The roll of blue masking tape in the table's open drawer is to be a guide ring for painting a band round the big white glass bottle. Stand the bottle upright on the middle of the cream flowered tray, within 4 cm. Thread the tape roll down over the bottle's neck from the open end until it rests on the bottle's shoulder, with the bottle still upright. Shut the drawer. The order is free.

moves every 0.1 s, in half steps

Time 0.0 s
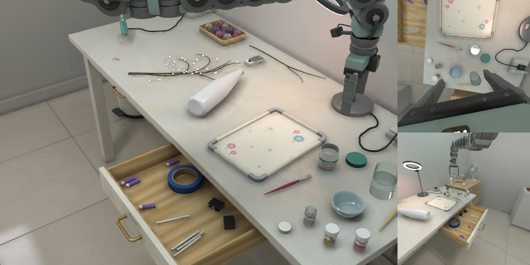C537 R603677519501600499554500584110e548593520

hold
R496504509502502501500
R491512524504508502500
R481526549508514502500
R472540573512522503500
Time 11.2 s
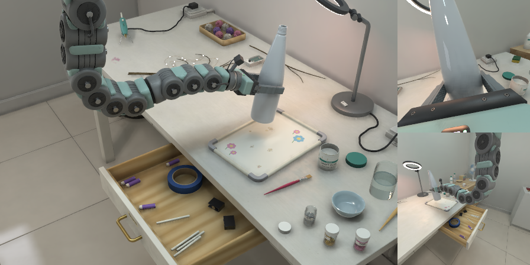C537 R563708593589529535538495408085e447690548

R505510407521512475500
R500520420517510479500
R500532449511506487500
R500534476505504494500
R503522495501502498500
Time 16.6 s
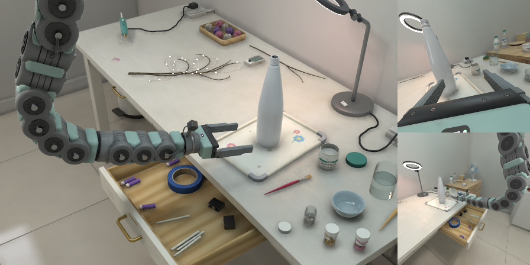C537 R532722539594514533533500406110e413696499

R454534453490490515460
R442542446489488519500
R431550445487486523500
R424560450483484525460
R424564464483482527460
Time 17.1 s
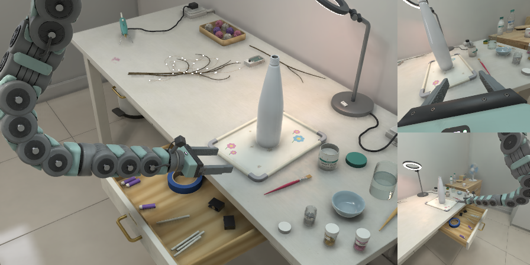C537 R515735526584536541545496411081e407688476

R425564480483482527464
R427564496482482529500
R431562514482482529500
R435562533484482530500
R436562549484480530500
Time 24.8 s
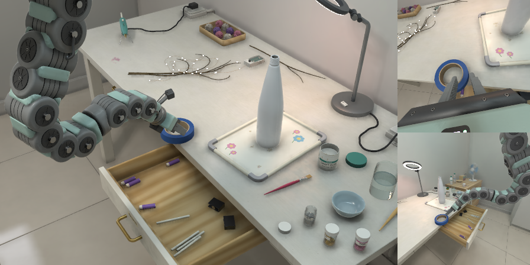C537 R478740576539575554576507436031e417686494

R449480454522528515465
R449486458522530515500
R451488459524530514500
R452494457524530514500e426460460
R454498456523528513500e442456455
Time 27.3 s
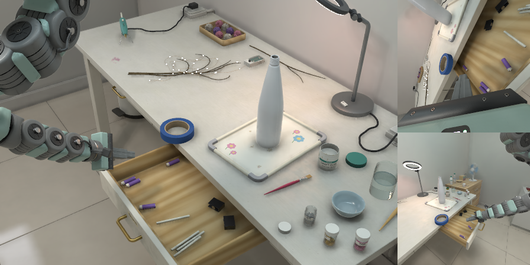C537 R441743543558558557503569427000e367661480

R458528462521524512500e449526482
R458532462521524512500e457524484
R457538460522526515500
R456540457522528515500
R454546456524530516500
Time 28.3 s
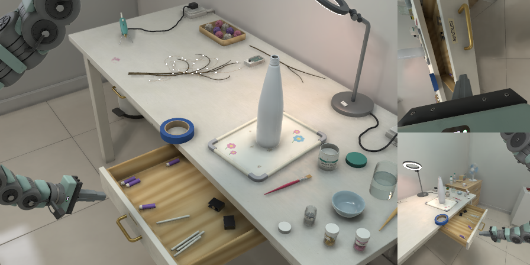C537 R419770523570552548459585468000e354676478

R498586495506508505500
R510576507502504505500
R524556518
R535530528
R541510531
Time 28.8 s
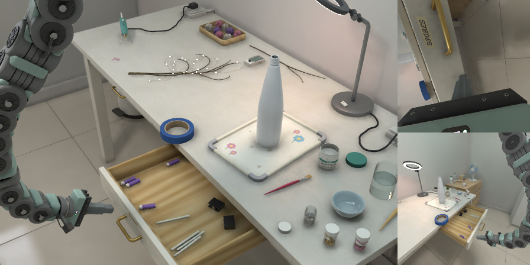C537 R424785526571553547456585471000e366690484

R548500534
R560500542
R580500556
R595498565
R595498565
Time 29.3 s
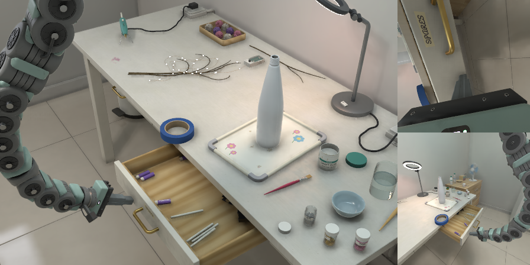C537 R440785536570554547455584470000e372693489

R595498565
R597496566
R593496565
R593496565
R597496566
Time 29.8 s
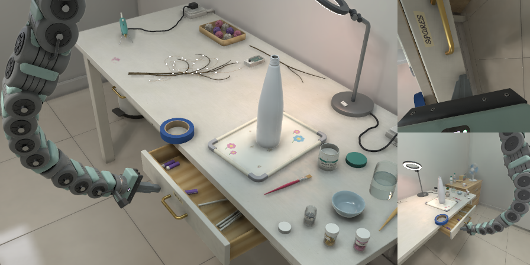C537 R463785551570554547455584470000e386698498

R597496566
R595496565
R595496565
R591496564
R584496560
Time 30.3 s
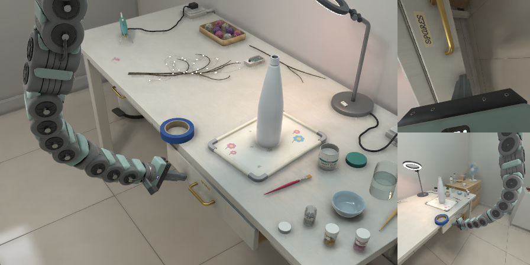C537 R485785566570554547455584470000e403702509

R573496552e561506545
R556496540e549504537
R541496531
R533494524
R525494521
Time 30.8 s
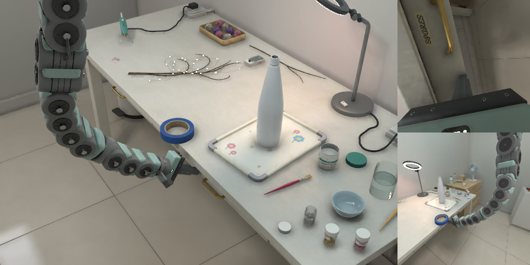C537 R495785573570554547455584470000e413703517

R519494516
hold
hold
hold
hold
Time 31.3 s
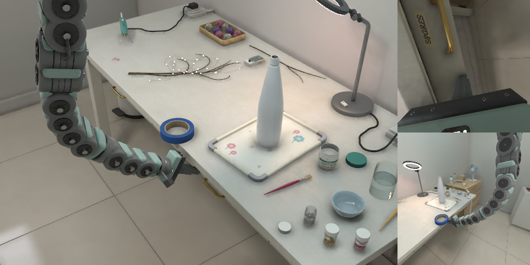C537 R495785573570554547455584470000e414703517

R499492502502500496540
R482490491502500496540
R453488473502500496540
R429488455502498496540
R412486451507500490540
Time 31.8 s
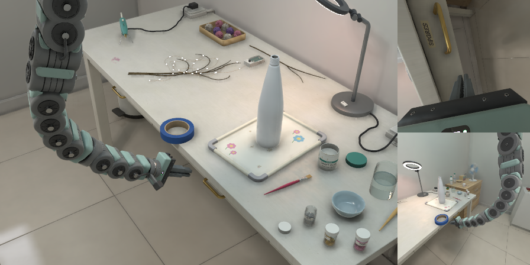C537 R485782567571552548457586471009e405702512

R411480455512500484540
R407472467516500476540
R410460479518500471535
R420442504522500468500
R429434524522500468500
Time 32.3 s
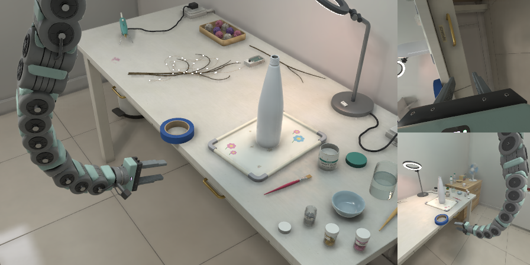C537 R463772562580528553477596484054e390701505

R444424544522500468500
R457420557521500470500
R472424560517500475500
R480438555514500480500
R495460542510498485500
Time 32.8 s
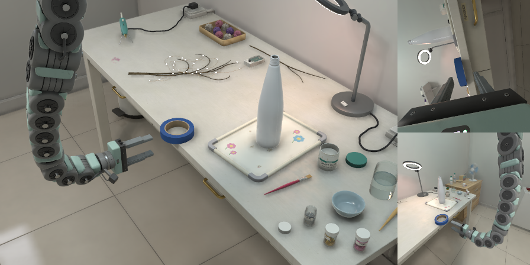C537 R454755574583505555496600497058e388701513

R510480529506498492500
R516490519
hold
hold
R500500500
hold
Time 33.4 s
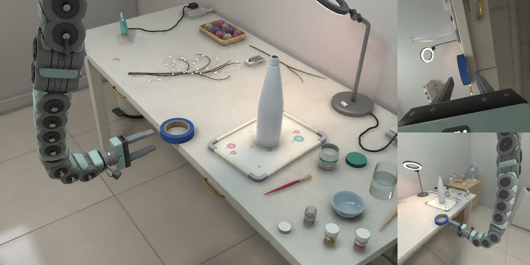C537 R456752578583500556500600500058e392702515

hold
hold
R514500509
R527500517
R537500524
R535500524
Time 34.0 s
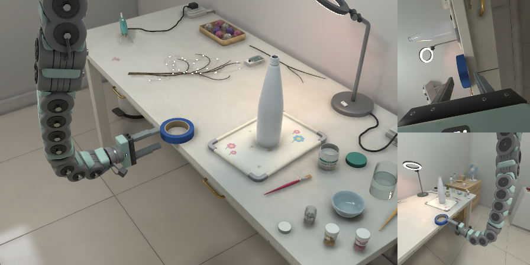C537 R462753582583500556500600500058e395702517

R532500522
R527498517
R517500510
hold
hold
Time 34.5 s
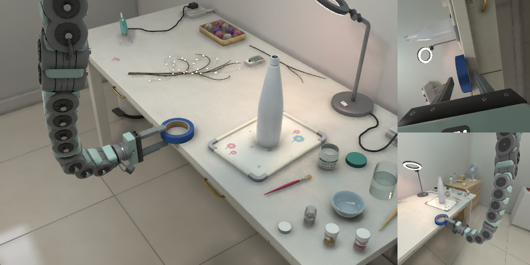C537 R466753585583500556500600500058e399703520

R498500499500500500460
R498500499500500500460
R500500500500500500460
hold
hold
R500500500500500500460
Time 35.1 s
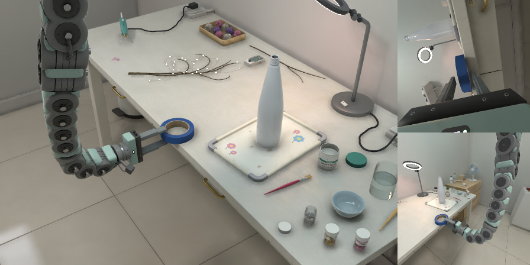C537 R466753585583500556500600500041e399703520

R500500500500500500460
hold
hold
hold
R500496500
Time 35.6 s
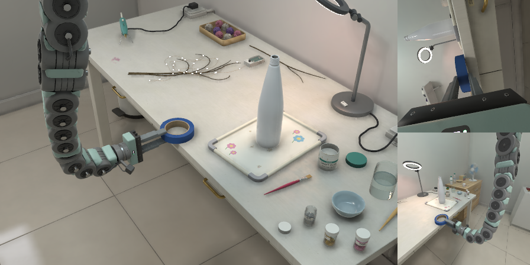C537 R466753585583500556500600500027e399703520

R499482502
R499464502
R505444503
R509432504
R520420509501502498500e449458504
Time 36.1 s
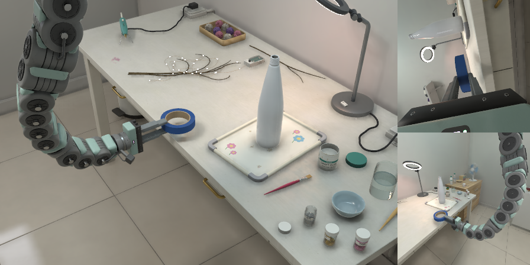C537 R468741586583501556499600499027e388697517

R532408516501504498500e462454515
R544400519501506498500
R551396518502506496500
R554398517502506496500
R557398516502506496500
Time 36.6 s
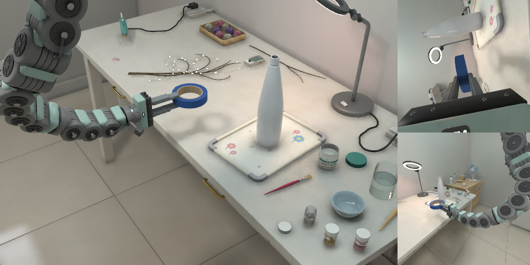C537 R480716590585501552499600499027e382685521

R559402515501506498500
R562406514
R566406511503504499500
R570406507504506497500
R570410502501506498500
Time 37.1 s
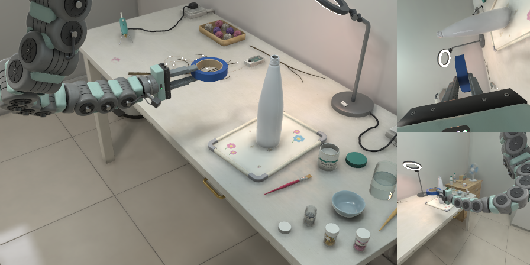C537 R497691593588501548499600500027e387675527

R573416500501506498500
R580418494501506498500
R584422491501506498500
R587426484501506498500
R589430481501506498500
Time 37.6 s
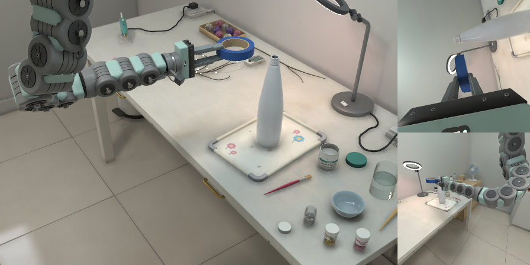C537 R519671590590500544499600500027e400672534

R591440472501506498500
R591456459500506500500
R588468445e594540470
R580482434e594546443
R565496434e578538435
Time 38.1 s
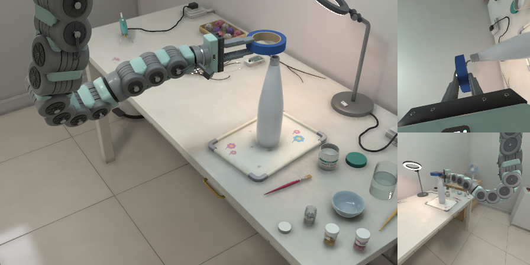C537 R541662577591501541499600500027e423680530

R545502448e553524445
R527504466e531512464
R512502484501502498500e512506484
hold
R500500500
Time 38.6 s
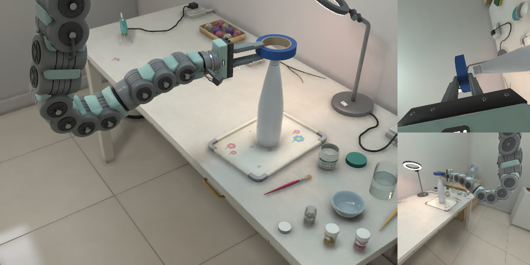C537 R546663571592500540500600500027e431684522

hold
hold
R500518500
R500538500
R500566500
R500580500
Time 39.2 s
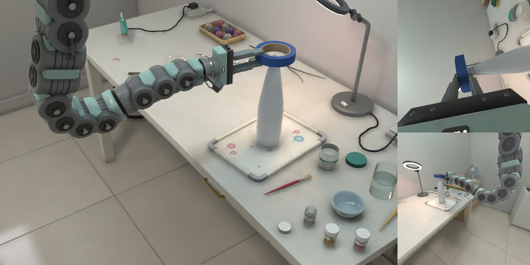C537 R546670571592500540500600500027e429686521

R500598500
R500604500
R500608500
R500604500
R499594497
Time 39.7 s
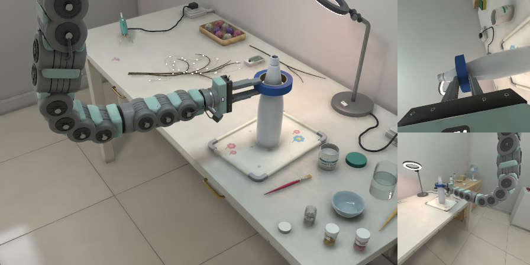C537 R546697571592499540500600500027e428694519

R501580498
R500560500
R502540501
R500526500
R502520501
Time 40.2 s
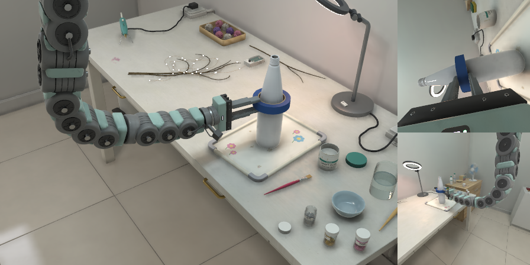C537 R546712571592499540500600500027e429698519

R500514500
R500506500
hold
hold
R498506499499500502518
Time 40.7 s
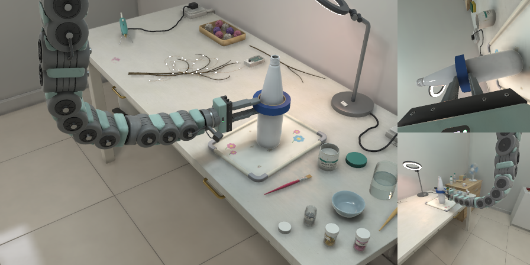C537 R546713571592499540501600500027e430698519

hold
hold
hold
hold
hold
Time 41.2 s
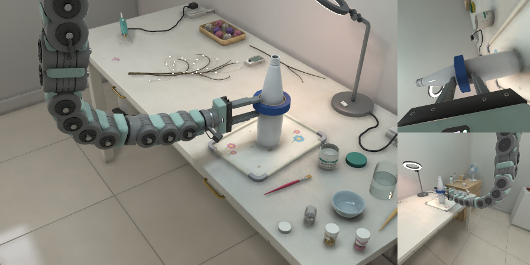C537 R546713571592500540500600500045e430698519

hold
hold
R493500497
R480500491
R461498484500500500540
R445496476500500500540
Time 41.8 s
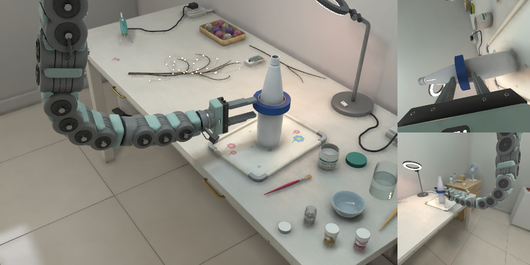C537 R542713569592500540500600500045e426698517

R431490469500500500540
R420484464501500498540
R421482467501500498540
R431482469501500498540
R447484477501500498540
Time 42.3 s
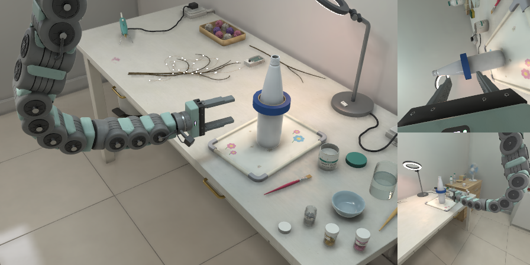C537 R523709561591501541499600500075e407694508

R462488482501500498535
R478490490e474492499
Re487496505
hold
hold
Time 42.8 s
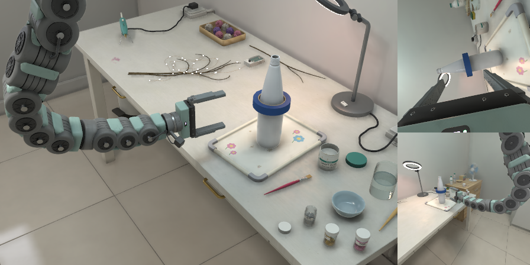C537 R517708558591500541500600500110e401692507

hold
hold
hold
hold
hold
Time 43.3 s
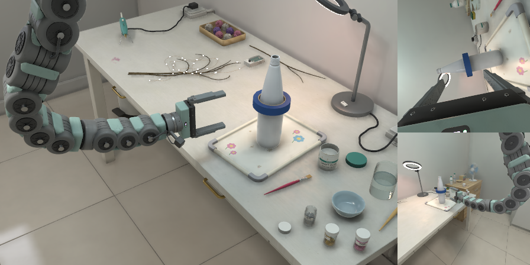C537 R517708558591500541500600500110e401692507

hold
hold
hold
hold
hold
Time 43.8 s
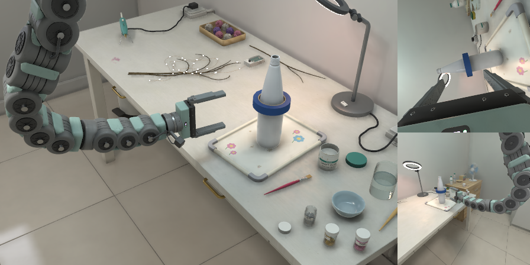C537 R517708558591500541500600500110e401692507

done
